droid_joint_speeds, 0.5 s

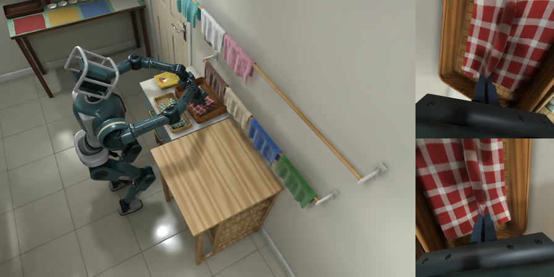R joints 96 7 -112 55 89 -56 -45, 675 -49 69, 45 5 -89, 89 12 45, 4. L joints 89 17 -92 60 72 -73 -37, 664 120 77, 38 4 -92, -92 -11 -39, 4. Torso joints 299. Base. Camera 4 -1210 1510, 31 50 -81, 87 -49 3

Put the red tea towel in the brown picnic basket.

[-0.07, -0.09, 0.10, -0.25, 0.21, -0.29, -0.27, 0.97, -0.05, -0.07, 0.07, -0.19, 0.21, -0.20, -0.17, 0.96, 0.000, 0.000, 0.000, 0.000]
